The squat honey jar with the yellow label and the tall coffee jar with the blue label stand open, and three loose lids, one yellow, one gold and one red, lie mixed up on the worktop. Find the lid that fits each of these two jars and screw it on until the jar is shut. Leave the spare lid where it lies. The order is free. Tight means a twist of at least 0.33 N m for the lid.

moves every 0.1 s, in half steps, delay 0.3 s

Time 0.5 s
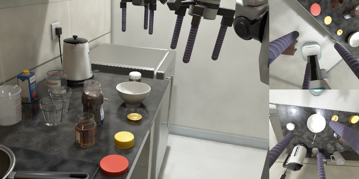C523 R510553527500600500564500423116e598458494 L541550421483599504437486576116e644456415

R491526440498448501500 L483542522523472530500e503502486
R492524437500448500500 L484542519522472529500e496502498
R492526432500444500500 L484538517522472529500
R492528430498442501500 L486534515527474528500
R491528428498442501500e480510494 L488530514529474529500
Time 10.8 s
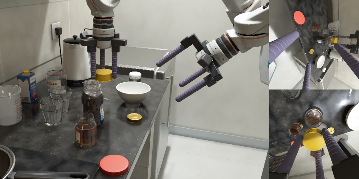C523 R480581467500600500481500598064e563475501 L532572430428567517435426516116e644477368

Le493550465
Le494550466
Le493550469
R498500504501500502500 L498502504e488544479
R487506513503500505500 L491508512e478528495
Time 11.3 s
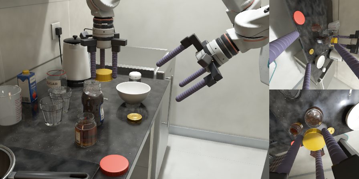C523 R480581467500600500481500598064e563475501 L532572430428567517435426516116e644489358

R476512519505500509500 L481518526
R471514522508500509500 L465526542
R471516522509500511500 L455536553
R476516519507500512500 L451542558
R483512515506500510500 L450544561
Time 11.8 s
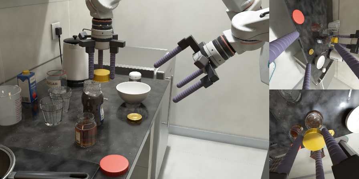C523 R477582469497600502481497598064e562476500 L529574433428567517435426516116e639498355

R488506512 L450542561
R494504509 L449542559
R494502506 L449544559
R496500505 L446542558
R496498505 L443540556
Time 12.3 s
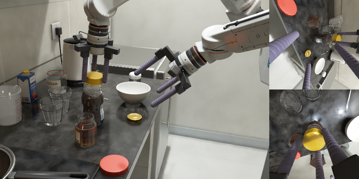C523 R470587473489599508482490598064e561479497 L515586448428567517435426516116e619505368

R499498503 L438538549e449554559
R501502502499500498500 L434536545
R502504499496500493500 L431534537
R503506498494500490500 L432528530
R504506500491500489500 L438522521
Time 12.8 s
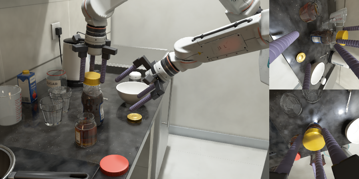C523 R468587475489599508482490598064e560480498 L499598464428567517435426516116e604516384

R506508499491500489500 L456512513
R506506499492500491500 L475504506
hold
hold
R503496498
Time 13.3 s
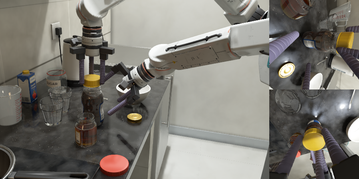C523 R468589475497600502481497598064e555483503 L482605472428567517435426516116e595526399

hold
L502498499
hold
R503498498
R505496497
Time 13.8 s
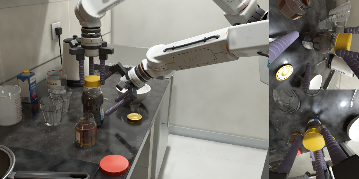C523 R469590474500600500481500598064e554484504 L480606472428567517435426516116e595527400

hold
hold
hold
R504504500 L485504502
R503510498 L466510506
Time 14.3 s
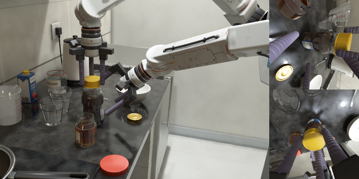C523 R469590474500600500481500598064e554484504 L480606472428567517435426516116e595527400

R502514499 L464512510
R502512499 L472510508500500500492
R504510500e494516490 L483506503
R504512500500502500500 L491502501501500502460
R503514498500518500500 L496500500501500502460
